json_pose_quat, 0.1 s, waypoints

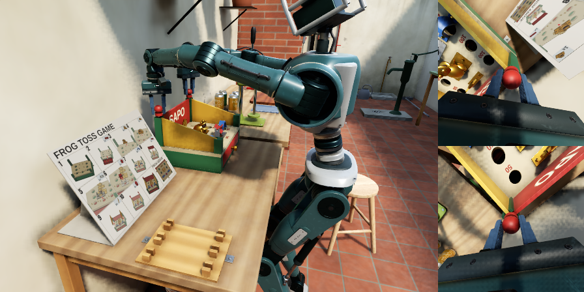R 637 -258 248, 0 0 -100, 45 89 0, 32. L 619 78 242, 0 0 -100, 83 55 0, 32. Base. Camera 44 1018 563, 29 -87 -40, -95 -32 1
{"right": {"position": [0.637, -0.258, 0.248], "rotation": [0.001, 0.232, 0.973, 0.001], "gripper": 0.032}, "left": {"position": [0.619, 0.078, 0.242], "rotation": [0.002, 0.474, 0.881, -0.001], "gripper": 0.032}, "base": [0.000, 0.000, 0.000]}

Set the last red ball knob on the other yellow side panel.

{"right": {"position": [0.637, -0.259, 0.245], "rotation": [0.000, 0.227, 0.974, 0.002], "gripper": 0.000}, "left": {"position": [0.620, 0.079, 0.241], "rotation": [-0.004, 0.476, 0.880, 0.000], "gripper": 0.000}}
